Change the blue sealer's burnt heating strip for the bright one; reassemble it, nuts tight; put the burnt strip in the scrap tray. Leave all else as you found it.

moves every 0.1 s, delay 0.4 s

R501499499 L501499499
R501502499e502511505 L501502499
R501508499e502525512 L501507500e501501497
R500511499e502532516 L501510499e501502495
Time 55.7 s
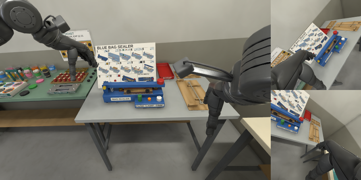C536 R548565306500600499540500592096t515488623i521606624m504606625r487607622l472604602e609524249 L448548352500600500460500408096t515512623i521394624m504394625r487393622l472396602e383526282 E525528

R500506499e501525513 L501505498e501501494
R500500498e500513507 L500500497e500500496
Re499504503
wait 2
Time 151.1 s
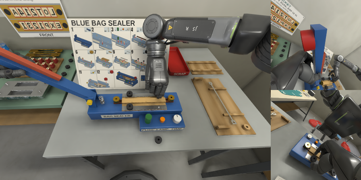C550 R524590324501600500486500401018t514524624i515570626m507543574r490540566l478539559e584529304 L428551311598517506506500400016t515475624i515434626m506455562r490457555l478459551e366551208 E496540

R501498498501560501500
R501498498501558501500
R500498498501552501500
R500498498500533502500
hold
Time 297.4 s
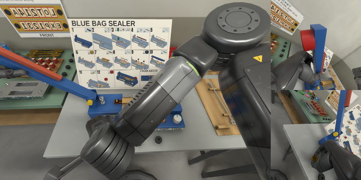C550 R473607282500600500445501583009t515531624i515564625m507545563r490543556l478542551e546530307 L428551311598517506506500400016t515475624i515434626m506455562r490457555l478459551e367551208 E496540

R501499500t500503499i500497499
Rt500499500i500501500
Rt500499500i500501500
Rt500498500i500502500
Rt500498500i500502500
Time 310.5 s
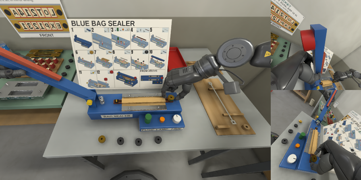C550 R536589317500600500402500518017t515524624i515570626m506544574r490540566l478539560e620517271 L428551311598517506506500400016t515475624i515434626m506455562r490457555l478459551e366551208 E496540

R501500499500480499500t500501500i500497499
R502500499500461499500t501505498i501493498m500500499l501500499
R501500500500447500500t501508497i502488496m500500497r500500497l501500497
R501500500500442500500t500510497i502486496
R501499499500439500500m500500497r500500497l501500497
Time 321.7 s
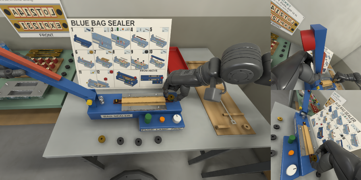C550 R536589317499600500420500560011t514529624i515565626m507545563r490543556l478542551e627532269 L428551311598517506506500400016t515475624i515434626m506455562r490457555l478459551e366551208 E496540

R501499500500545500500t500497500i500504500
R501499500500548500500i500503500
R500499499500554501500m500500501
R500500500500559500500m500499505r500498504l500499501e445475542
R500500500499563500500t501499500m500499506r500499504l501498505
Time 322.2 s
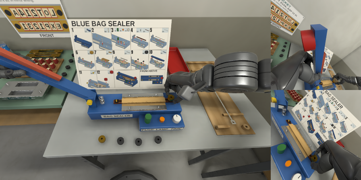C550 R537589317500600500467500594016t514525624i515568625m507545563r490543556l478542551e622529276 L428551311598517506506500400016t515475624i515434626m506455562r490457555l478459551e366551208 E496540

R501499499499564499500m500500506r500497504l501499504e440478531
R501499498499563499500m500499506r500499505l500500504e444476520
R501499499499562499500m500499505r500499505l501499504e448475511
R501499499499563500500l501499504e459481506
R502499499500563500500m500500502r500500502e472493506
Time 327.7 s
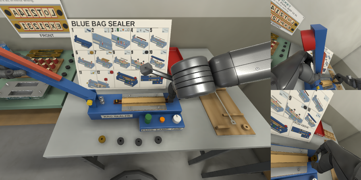C550 R536590317500600500530500595009t515530624i515563625m507545563r490542556l478541551e602517290 L428551311598517506506500400016t515475624i515434626m506455562r490457555l478459551e366551208 E496540

R501499499500459500500
R501499499500462501500
R501498499500473501500
R501499499500488501500
hold
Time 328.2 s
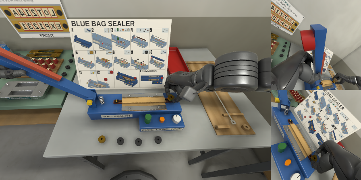C550 R536590317501600500442500582009t515530624i515564625m507545563r490542556l478541551e624528273 L428551311598517506506500400016t515475624i515434626m506455562r490457555l478459551e366551208 E496540

hold
hold
hold
hold
R501499498
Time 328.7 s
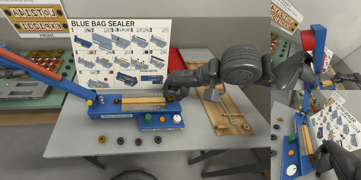C550 R536590317500600501420499560009t515530624i515563625m507545562r490542556l478541551e627533270 L428551311598517506506500400016t515475624i515434626m506455562r490457555l478459551e366551208 E496540

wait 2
R501498498t501506499i501492498r500501500
R501498498500502500500t500501500i500498500r500501500
R501498498500515500500t500499500i500501500r500499500
R501498498499529500500t500498500i500501500r500499500e496498506
R501498499500538500500t500498500i500501500
R501499499500543500500t500497500i500501500
R500499499500547500500i500502499
R500500500500551500500
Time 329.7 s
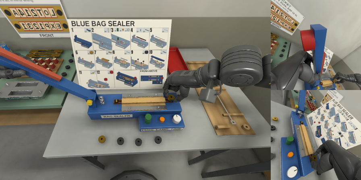C550 R537589317500600500429500570011t515529624i515566626m507545562r490542556l478541551e627532270 L428551311598517506506500400016t515475624i515434626m506455562r490457555l478459551e366551208 E496540

R500500500500556500500
R500499500500561501500t500499500i500502500m500499504r500499502l500499502e442478541
R500499499499563500500i500501500m500499506r500499506l500499503
R500499499499563500500t500498500m499500507l501497504e442477525
R501500499499563500500m499500506l501499505e446473514
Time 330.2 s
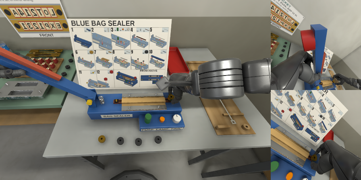C550 R537589317500600500503500600015t515526624i515569625m507545562r490542556l478541551e616525281 L428551311598517506506500400016t515475624i515434626m506455562r490457555l478459551e366551208 E496540

R502499499499563500500m499500505r500500502e453474506
R502499499499563500500m500499503r500500502l500501503
R501499499500563500500m500500502r500500502l500500502e479501508
R501500499500563500500m500501502r500500502
R501500499500562500500r500500502e497507505
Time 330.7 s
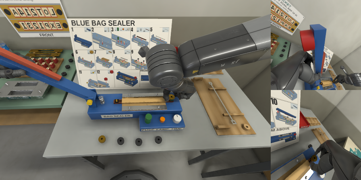C550 R537589317500600500595500530017t514524624i515570625m506543571r490541563l479539557e584511296 L428551311598517506506500400016t515475624i515434626m506455562r490457555l478459551e366551208 E496540

R501500499500562501500
R501499499500562501500
R502499499499562501500
R502499499500562501500
R501499499500562500500e542514487
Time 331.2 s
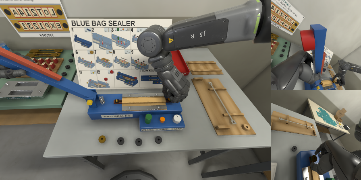C550 R537589317500600501568500427018t514524624i515570625m506544574r490540566l478539559e580514299 L428551311598517506506500400016t515475624i515434626m506455562r490457555l478459551e366551208 E496540

R501499498500562500500e547516482
R501499498500562501500e551515474 Lt504485496
R501498499500562501500e549511468
R501498499500562501500e546511464
R501499498501560500500
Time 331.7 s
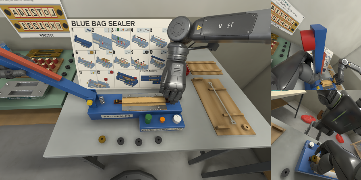C550 R537589317501600500475500403018t514524624i515570625m506544574r490540566l478539559e593518296 L428551311598517506506500400016t515475624i515434626m506455562r490457555l478459551e366551208 E496540

R501499498501557501500
R500498498501552501500
R499498498500533501500
R499498499
hold
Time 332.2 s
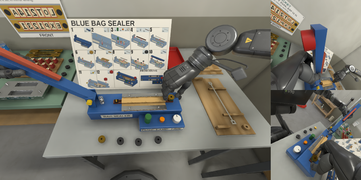C550 R537589317501600500401501489018t514524624i515570625m506544574r490540566l478539559e619522276 L428551311598517506506500400016t515475624i515434626m506455562r490457555l478459551e366551208 E496540

hold
hold
hold
Rt501503500i500496500
R501500499500501500500e503505500
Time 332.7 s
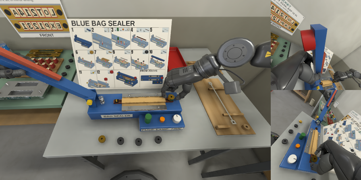C550 R536589317500600500402500518018t514524624i515570625m506544574r490540566l478539559e621518271 L428551311598517506506500400016t515475624i515434626m506455562r490457555l478459551e366551208 E496540

Ri500496500e504507500
R501500499500497500500t500502501i500496500
R501499499501480500500t500502501i500496500
R501499500501462500500t500503500i500496500
R501500500500449500500t500505500i499500500
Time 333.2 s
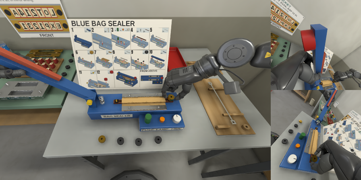C550 R536589317500600500402500519014t515527624i515567625m506544574r490540566l478539559e621519271 L428551311598517506506500400016t515475624i515434626m506455562r490457555l478459551e366551208 E496540

R501500500499442500500t500505500
R501500499500439500500t500502500i501494499
R500499499500438500500t499506498i502489498m500500498r500500498l501500499
R500499499500437499500t499511496i502486496m500500497r500500497l501500497e455498535
R500499499501438499500i502488496m500500497e454492528
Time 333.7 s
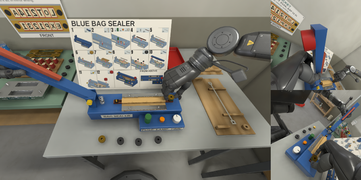C550 R537589317500600500412500453011t516529625i515566626m506544574r490540566l478539559e615527284 L428551311598517506506500400016t515475624i515434626m506455562r490457555l478459551e366551208 E496540

R501499499501437500500t500513496i502488496m500500497r500500497
R501499499501438499500i502489497m500500497r500500497l501501498e461494516
R500499499501437499500t499513497m500500497l501501498e462482510
R500499499501437499500m500500497r500500497l500500498e465471502 Lt502485496
R501499499501436499500m500500497l500500498e472468496
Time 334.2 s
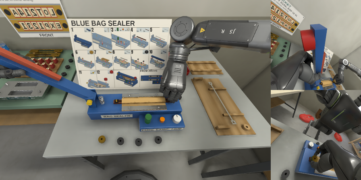C550 R537589317499600500504500400009t516529624i516562625m506544571r490540563l479539556e594527299 L428551311598517506506500400016t515475624i515434626m506455562r490457555l478459551e366551208 E496540

R501499499501437499500
R501499498501438500500m500500497r500501498l500501498
R501499498501437500500
R501499499501437500500
R501499498501437500500i501487496m500501498r500501498l500501499
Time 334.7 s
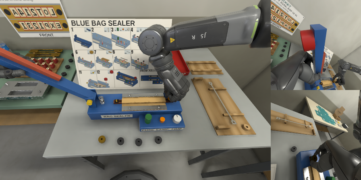C550 R537590317500600500591500459009t517530625i516563626m506544566r490540559l479540553e580516300 L428551311598517506506500400016t515475624i515434626m506455562r490457555l478459551e366551208 E496540

R501499498501436501500e536500482
R501499498501436501500
R501499498501436501500t497511496r499502499
R501499498501437501500e559519464
R501499497501440501500
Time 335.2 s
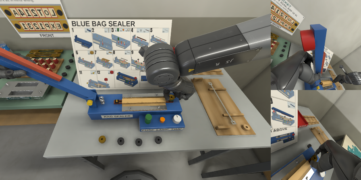C550 R537589317500600499583500555009t517531624i515563626m506545563r490542557l478541551e587515297 L428551311598517506506500400016t515475624i515434626m506455562r490457555l478459551e366551208 E496540

R501499497502445501500
R501499498502449501500t500511497i502487496e539523464
R502499498501454501500
R502498498501458501500
R501499499501461501500
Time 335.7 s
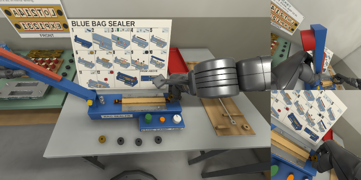C550 R536590317501600499480501598009t514531624i515563626m506545563r490543556l478542551e619525279 L428551311598517506506500400016t515475624i515434626m506455562r490457555l478459551e366551208 E496540

R501497499501472501500
R501495499500487501500
R501495499
hold
hold
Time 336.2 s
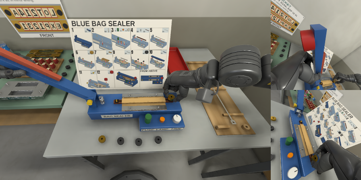C550 R536589317501600500421501562009t514531624i515564626m506545563r489543556l478542551e627532270 L428551311598517506506500400016t515475624i515434626m506455562r490457555l478459551e366551208 E496540

Rt502511497
hold
hold
hold
R500498500
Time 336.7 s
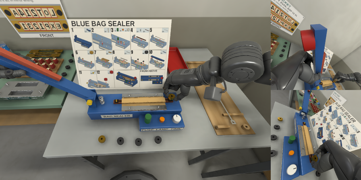C550 R537588317500600500420501560009t514530624i515563625m506545563r489543556l478542551e627532270 L428551311598517506506500400016t515475624i515434626m506455562r490457555l478459551e366551208 E496540

hold
hold
hold
R504492500500507501500
R508486500500517500500
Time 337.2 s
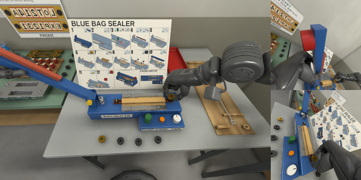C550 R536588317500600500420500560009t515530624i515563625m506545563r489543556l478542551e627532270 L428551311598517506506500400016t515475624i515434626m506455562r490457555l478459551e366551208 E496540

R511488499500530500500
R512493499500540500500
R514496500500548500500
R516497501500552500500
R518498502500554500500
R518499502500554500500
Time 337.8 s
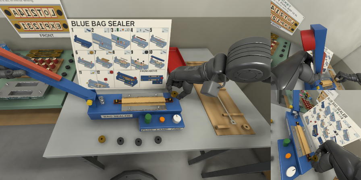C550 R539584317500600500442500581009t515530624i515563625m506545563r489543556l478542551e627530268 L428551311598517506506500400016t515475624i515434626m506455562r490457555l478459551e366551208 E496540

R519500501500555500500e468476526
R519500500499554499500e466474523
R520501500499555499500e467481522
R519503501499555499500e472490521
R519506500499555500500e477496518
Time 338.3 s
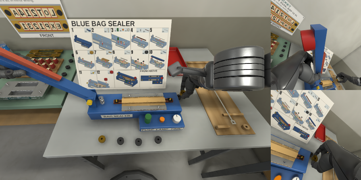C550 R548583318499600500531500595009t515530624i515563625m506545563r489543556l478542551e616521279 L428551311598517506506500400016t515475624i515434626m506455562r490457555l478459551e366551208 E496540

R517508500499554500500
R515511500499554500500t502512497
R513514500499553500500
R510515500500553500500e492510511
R507516499500553500500
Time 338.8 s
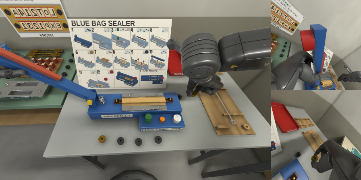C550 R557585319499600501596500527009t515530624i515563625m506545563r489543556l478542551e603516288 L428551311598517506506500400016t515475624i515434626m506455562r490457555l478459551e366551208 E496540

R504520499500548500500
R503525499500539500500
R502528500500525500500
R501529499
R501522499
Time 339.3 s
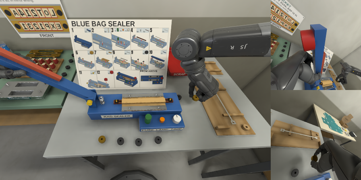C550 R562593319500600500577500437009t515530624i515563625m506545563r489543556l478542551e601523293 L428551311598517506506500400016t515475624i515434626m506455562r490457555l478459551e366551208 E496540

R501513499
R501506499501500501500
hold
hold
Rt502510497i502489497
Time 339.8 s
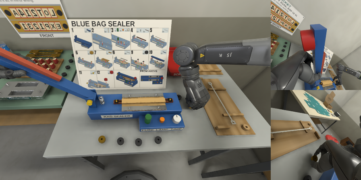C550 R563607319500600499555499417009t516530624i515563625m506545563r489543556l478542551e601530296 L428551311598517506506500400016t515475624i515434626m506455562r490457555l478459551e366551208 E496540

Rt501505499i501495499
Rt499500500i500501500
Rt500499500
Rt500498500i500502500
Rt500498500i500502500
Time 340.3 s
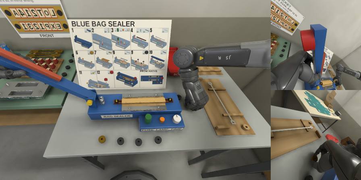C550 R562608319500600500555500417009t516530624i515563625m506545563r489543556l478542551e601530296 L428551311598517506506500400016t515475624i515434626m506455562r490457555l478459551e366551208 E496540

Rt500496500i500504500
Ri500504500m500498503r500498504l501498502
Rm500498507r500499503l501497503
Rm500499508r500498507l500498505
Rm500500506r500500504l500499503
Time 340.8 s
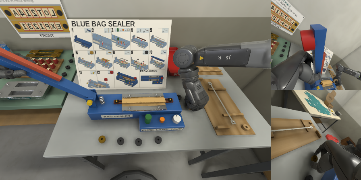C550 R562608319500600500555500417013t516528624i515566626m506545563r489543556l478542551e601530296 L428551311598517506506500400016t515475624i515434626m506455562r490457555l478459551e366551208 E496540

R501494499m500500505r500500503l500500502
R501486499m500500502r500500502l501500502
R501475499m500500502r500500502
R500466499r500500502l501500502
R501462499r500500502l500500502
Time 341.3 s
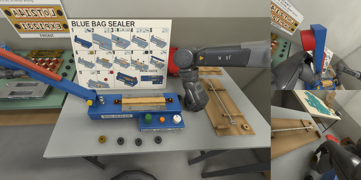C550 R563608319500600500555500417017t515524624i515570626m506543571r490541562l478539556e601530296 L428551311598517506506500400016t515475624i515434626m506455562r490457555l478459551e366551208 E496540

R501464499
R501475499r500499501
hold
R501498500
hold
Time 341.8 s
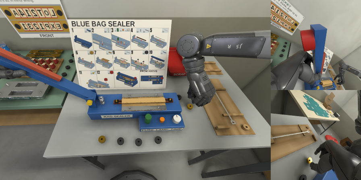C550 R563593319500600500555501417017t515524624i515570626m506543574r490541565l478539559e603523292 L428551311598517506506500400016t515475624i515434626m506455562r490457555l478459551e366551208 E496540

R501499499
hold
hold
R502499499
hold
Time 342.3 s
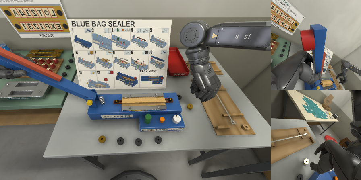C550 R562589319500600500555500417017t515524624i515570626m506543574r490540566l478539559e603522292 L428551311598517506506500400016t515475624i515434626m506455562r490457555l478459551e366551208 E496540

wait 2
Rt500499500
Rt499494501i499507501
Rt499482502i499519502
Rt500471500i500529499
Rt501471498i501527497m500500501
Rt501480496i501517496
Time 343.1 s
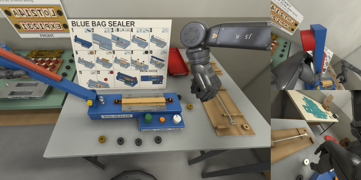C550 R563589319500600500555500417018t515524624i515570626m506543574r490540566l478539559e603522292 L428551311598517506506500400016t515475624i515434626m506455562r490457555l478459551e366551208 E496540

Rt500490498
hold
hold
hold
hold
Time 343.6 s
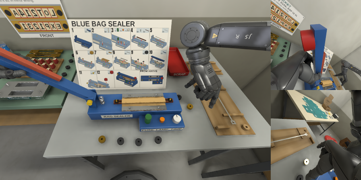C550 R563589319500600500555500417070t516489623i515605624m506543574r490540566l478539559e603522292 L428551311598517506506500400016t515475624i515434626m506455562r490457555l478459551e366551208 E496540

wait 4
R498496498500503500500t500506502i500489502
R495492498500505500500t500512502i500484501
R489492498500506500500t500514501i500484496
R483496498500507500500t500511499i500487489
R478498498499507500500t500507496i501488484
R475499498499507500500t500508490i501489487
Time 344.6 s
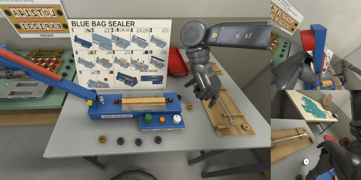C550 R561587319500600500552500415061t515493625i515596625m506543575r490540566l478539559e602522292 L428551311598517506506500400016t515475624i515434626m506455562r490457555l478459551e366551208 E496540

R473499498500506500500t500511483i501490493
R472499497500506500500t501510486i501490499e480496509
R472499497500507500500t501511491i501495500e480495508
R472499498500507501500t501510497i501495500
R472499498500506501500t501511499i500496500
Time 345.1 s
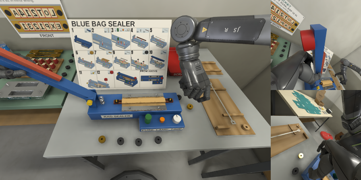C550 R550586318501600499541499409033t516511615i516575608m506543575r490540566l478539559e595521296 L428551311598517506506500400016t515475624i515434626m506455562r490457555l478459551e366551208 E496540

R472500497500506500500t500499499i500498499m500500499
R472499497500506500500t500499499i501496498m500500497r500500498l501501498
R472499497500507501500t500499500i500499500m500501500r500500501l501500500
R472499498500507501500t501506501m500500501r500500501
R473499498500507500500t499500500i500498500m500500501r500500501
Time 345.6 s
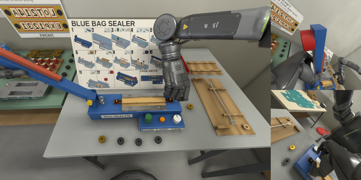C550 R534586317501600499530499405015t517525606i517566608m506543574r490540566l478539559e585520300 L428551311598517506506500400016t515475624i515434626m506455562r490457555l478459551e366551208 E496540

R473499498500506500500t500501500i500500501m500500501
R475500497500506501500i500499500e481499504
R478500498500507501500t500503499i500498499m500500499r500500499
R482501498500507500500t500502500i500501500m499500500r500499500
R488504499500506500500t500501500i500500499r500500501
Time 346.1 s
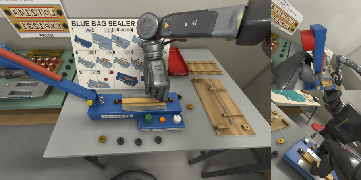C550 R521586316501600499520498402013t517525606i518564607m507543574r490540566l479539559e577521303 L428551311598517506506500400016t515475624i515434626m506455562r490457555l478459551e366551208 E496540

R493506498500506501500t501502501i500502501m500500501r500500501
R498507499500504501500
R501506499t500501500
R501504499
R501501499
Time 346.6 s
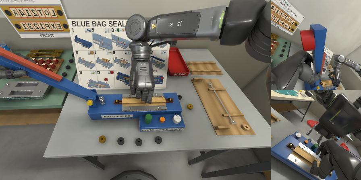C550 R511588316501600498508498400011t517527606i518564607m506543574r490540566l479539559e569521305 L428551311598517506506500400016t515475624i515434626m506455562r490457555l478459551e367551208 E496540

hold
hold
hold
hold
hold
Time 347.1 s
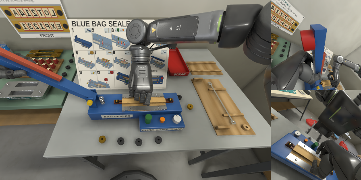C550 R510590315500600498506498400011t517529606i518565608m506543575r490540566l479539559e569523305 L428551311598517506506500400016t515475624i515434626m506455562r490457555l478459551e366551208 E496540

R501505499
R502510499
R502512499
R502510499
R501508499
R501506499
R501505499
R501504499
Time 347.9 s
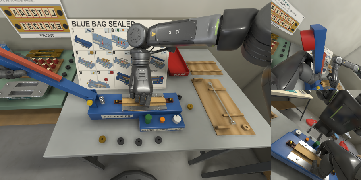C550 R511594315500600498506498400011t517529606i518565608m506543575r490540566l479539559e569525306 L428551311598517506506500400016t515475624i515434626m506455562r490457555l478459551e366551208 E496540

hold
hold
Rt500505500i500496500
hold
Rt500501500i500496500
